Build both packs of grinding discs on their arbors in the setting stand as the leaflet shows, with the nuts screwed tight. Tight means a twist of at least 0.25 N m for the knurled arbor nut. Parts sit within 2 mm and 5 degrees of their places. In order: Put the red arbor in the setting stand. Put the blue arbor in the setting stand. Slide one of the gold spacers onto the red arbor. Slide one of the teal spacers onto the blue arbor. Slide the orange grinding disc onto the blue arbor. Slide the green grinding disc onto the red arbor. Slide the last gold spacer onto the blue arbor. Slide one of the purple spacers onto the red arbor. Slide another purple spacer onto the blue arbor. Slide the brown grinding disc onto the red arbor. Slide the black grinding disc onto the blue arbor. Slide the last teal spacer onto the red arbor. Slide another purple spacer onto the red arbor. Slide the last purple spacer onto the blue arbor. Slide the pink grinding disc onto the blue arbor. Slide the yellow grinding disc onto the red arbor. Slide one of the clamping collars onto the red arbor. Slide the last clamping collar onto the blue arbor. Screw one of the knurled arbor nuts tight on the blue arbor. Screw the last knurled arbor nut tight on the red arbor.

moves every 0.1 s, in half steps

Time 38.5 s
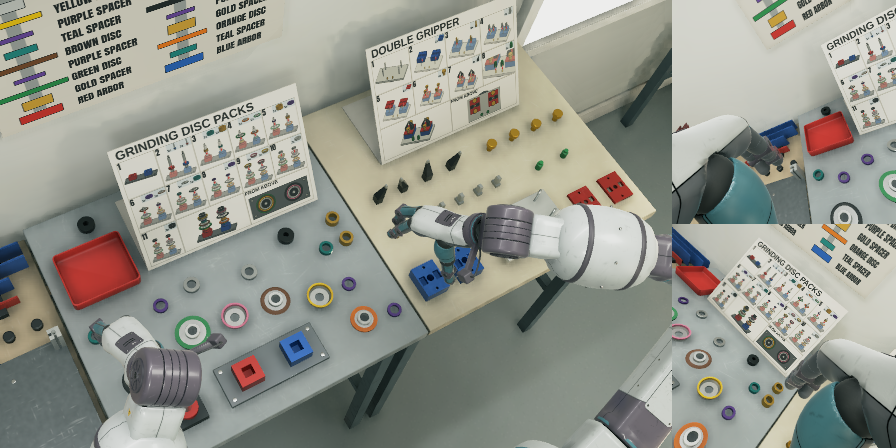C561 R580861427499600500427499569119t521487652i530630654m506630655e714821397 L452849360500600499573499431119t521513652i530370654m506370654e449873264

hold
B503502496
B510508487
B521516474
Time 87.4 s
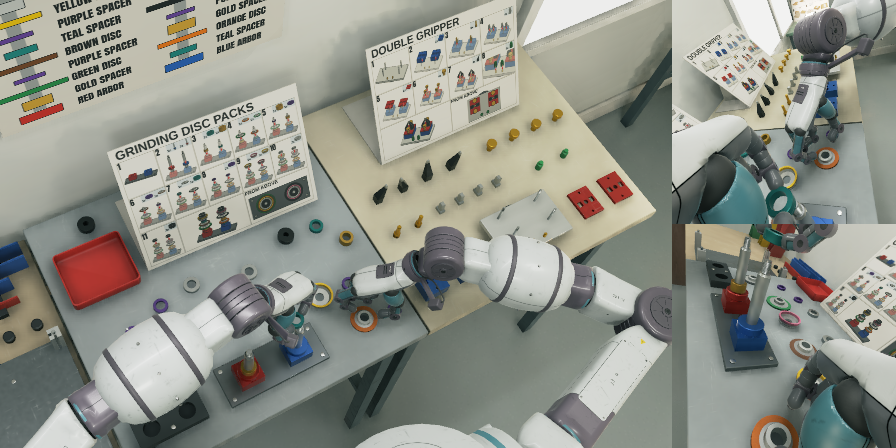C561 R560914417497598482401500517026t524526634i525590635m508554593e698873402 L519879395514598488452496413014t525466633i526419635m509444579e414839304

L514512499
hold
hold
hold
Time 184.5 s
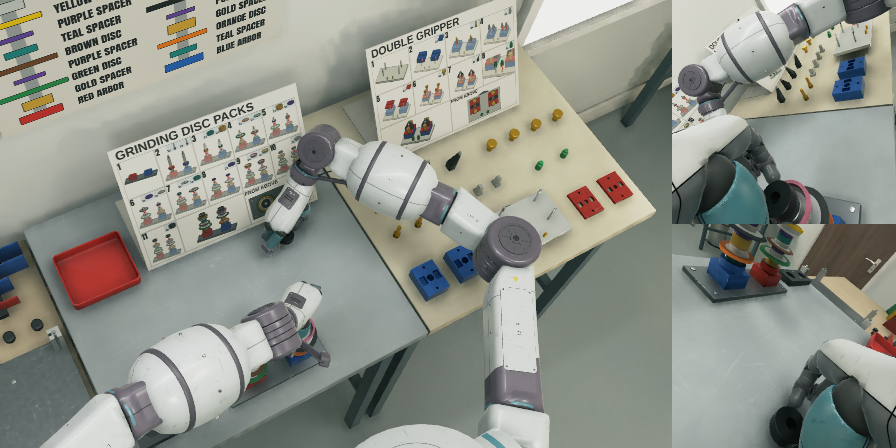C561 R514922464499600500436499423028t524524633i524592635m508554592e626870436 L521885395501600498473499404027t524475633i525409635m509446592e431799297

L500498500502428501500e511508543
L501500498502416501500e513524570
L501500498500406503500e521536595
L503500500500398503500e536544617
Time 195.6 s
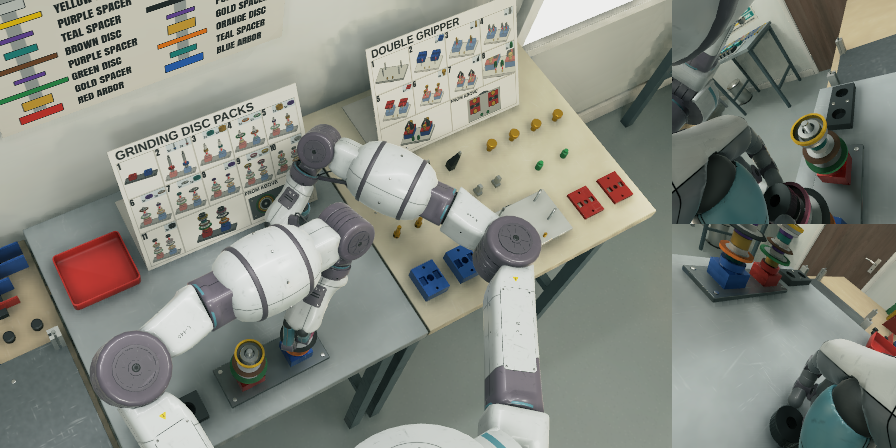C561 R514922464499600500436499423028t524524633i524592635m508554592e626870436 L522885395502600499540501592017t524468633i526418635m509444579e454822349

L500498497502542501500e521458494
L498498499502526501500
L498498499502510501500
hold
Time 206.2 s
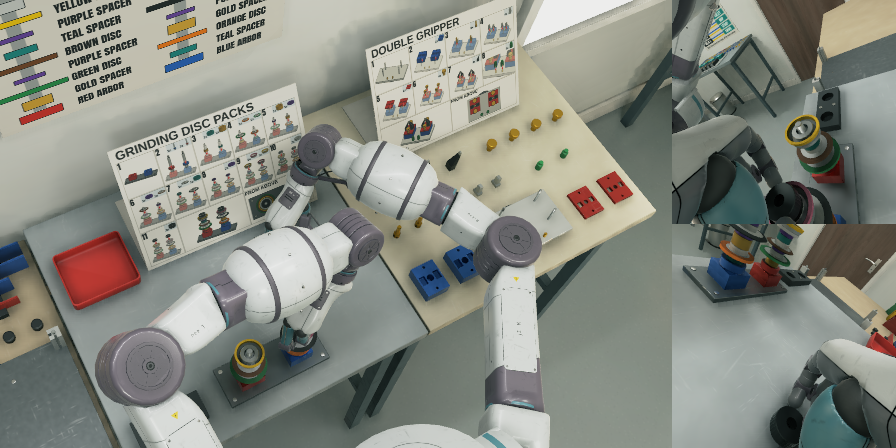C561 R514922464499600500436499423028t524524633i524592635m508554592e626870436 L523885394501600500539500592021t524470633i525415635m509444579e457813347

L497500503498384499500t500507500i499493500m500501506e464496468
L497500503498382499500t500506500i499495500m500500507e435530462
L497500503500382497500t500501500i500498500m500500507e404582460
L497502503500382497500m500500507e388610450
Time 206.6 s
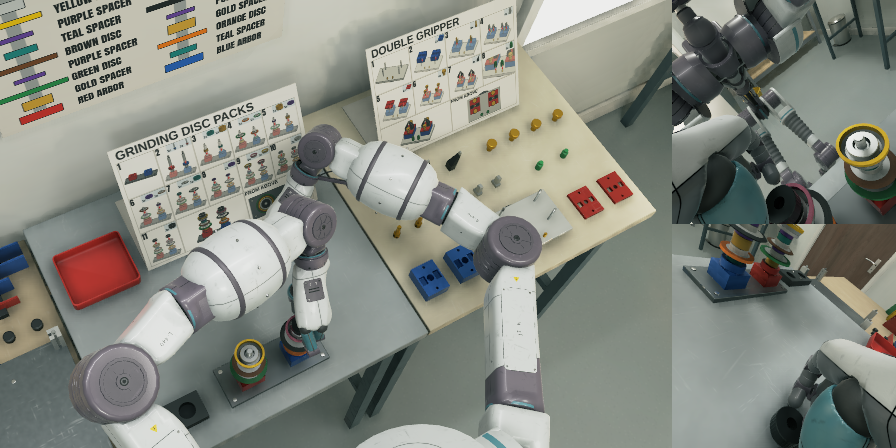C561 R514922464499600500436499423028t524524633i524592635m508554592e626870436 L523885395499600500467500595030t524477633i525408635m509444585e446819340

L495502503500382497500t500498500m500501506
L496502502500382497500m500501505e420516408
L497496500503382497500e434474391
L498498499503384497500e447452384
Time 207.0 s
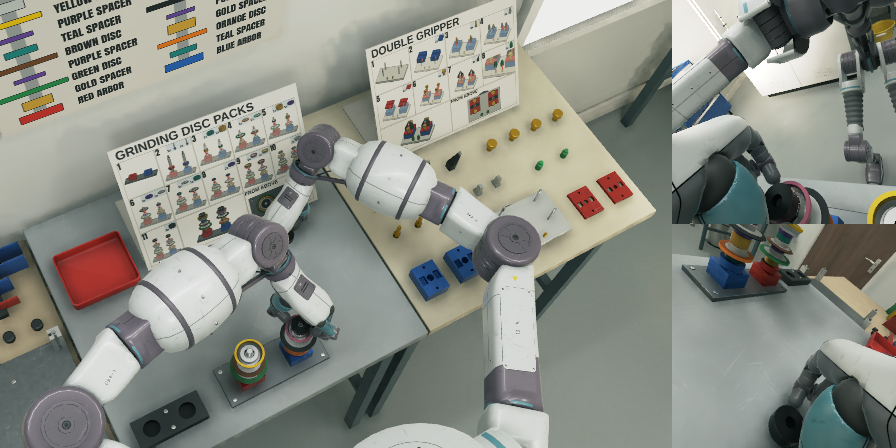C561 R514922464499600500436499423028t524524633i524592635m508554592e626870436 L522885396499600498404499529027t524475633i525409635m509445593e429824324

L496498499503386497500
L496500499503398497500e489422400
L497500497504414495500
L498498499504422498500
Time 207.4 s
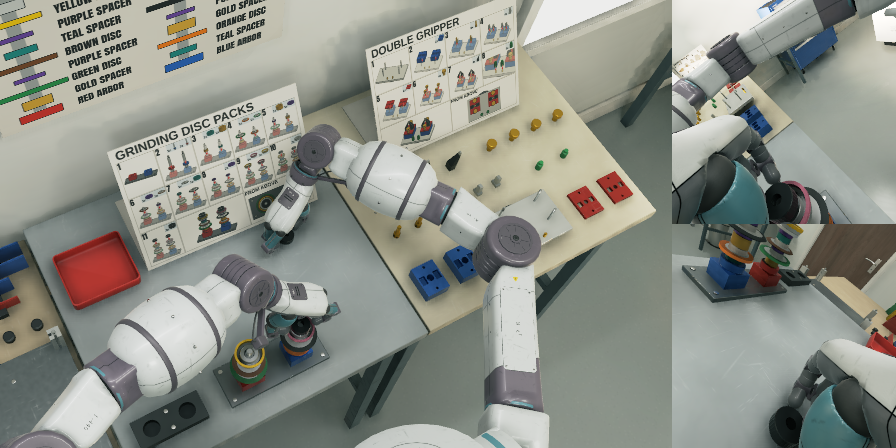C561 R514922464499600500436499423028t524524633i524592635m508554592e626870436 L522885396500600498409499457027t524475633i525409635m509445593e427809304

L498500499503432500500e529422446
L500498497503442500500e514460465
L498502496503446500500e498492477
L496502499503446500500e495502488
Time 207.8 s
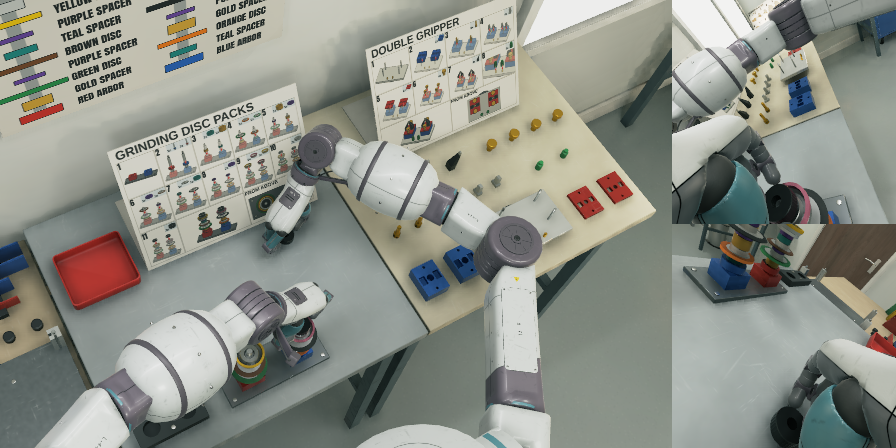C561 R515922464499600500436499423028t524524633i524592635m508554592e626870436 L522885395501600498433499426027t524475633i525409635m509445593e430799297

L498500499502446501500e501498496
L501498498502444501500e507492504
L501500498502440501500e512488510
L501500498502438501500e512494523
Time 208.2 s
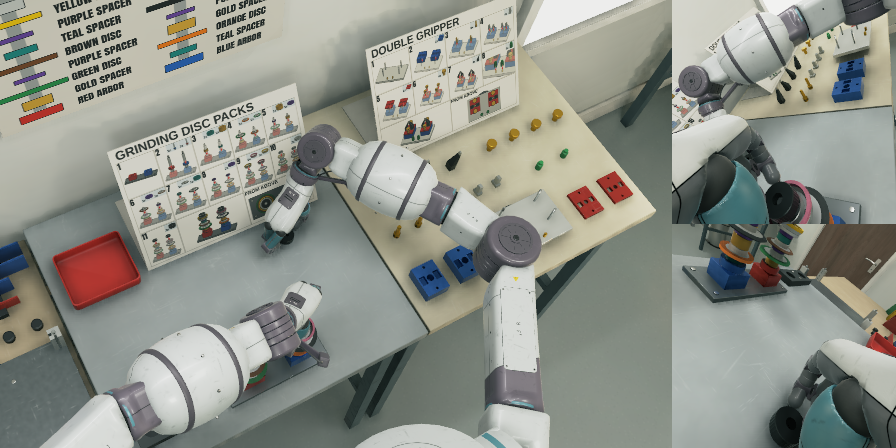C561 R514922464499600500436499423028t524524633i524592635m508554592e626870436 L521885395502600498473499404027t524475633i525409635m509445593e431798297

L500500500502428501500e510512544
L500500500500416503500e513524570
L500502500500406503500e522536596
L504502498500398503500e536544617
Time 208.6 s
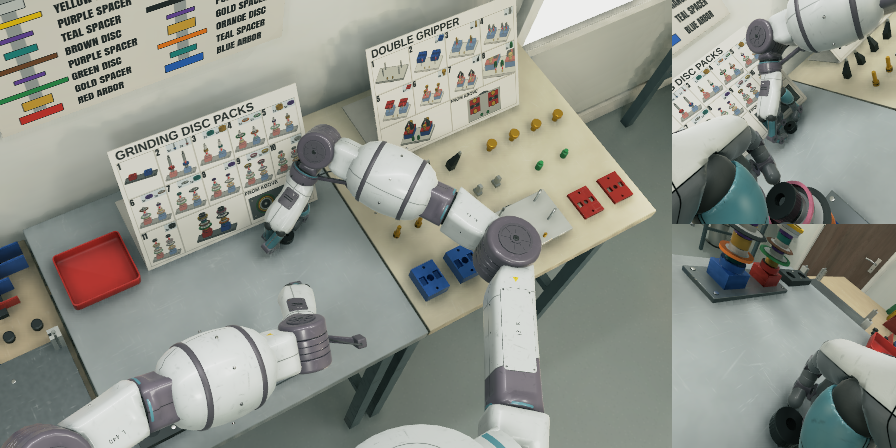C561 R514922464499600500436499423028t524524633i524592635m508554592e626870436 L521885395502600499530498405027t524475633i525409635m509445593e433803309

L504502498500392503500e564516617
L504502498497386503500
L507498498496384505500e607456590
L507500498496384505500
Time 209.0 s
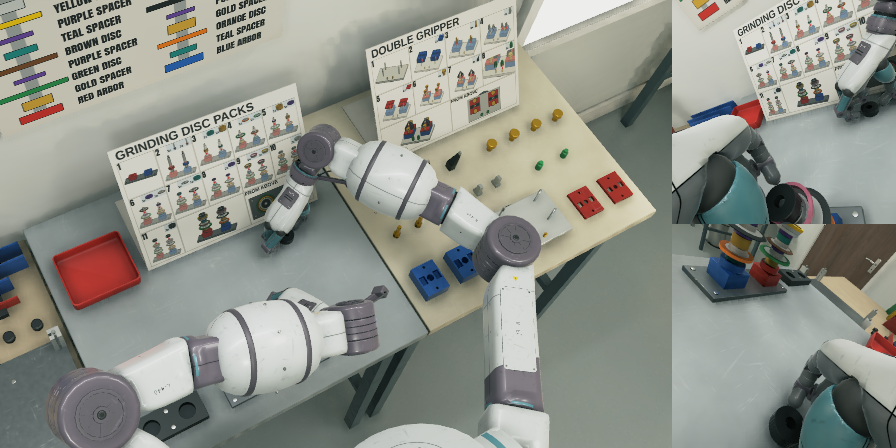C561 R514922464499600500436499423028t524524633i524592635m508554592e626870436 L521885394504600500590497456027t524475633i525409635m509445593e447802329

L504500498498398506500e587474561
L500504500496438505500
hold
L498500499
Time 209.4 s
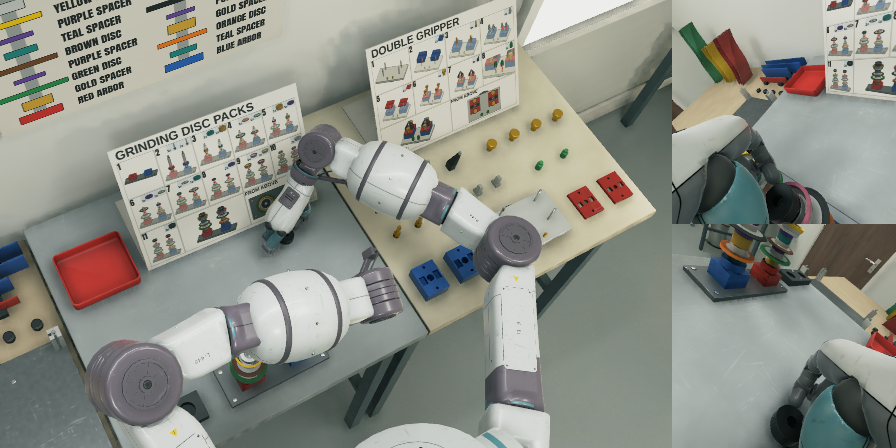C561 R514922464499600500436499423028t524524633i524592635m508554592e626870436 L522885394502600500600498502027t524475633i525409635m509445593e458799337

hold
hold
hold
L502502501
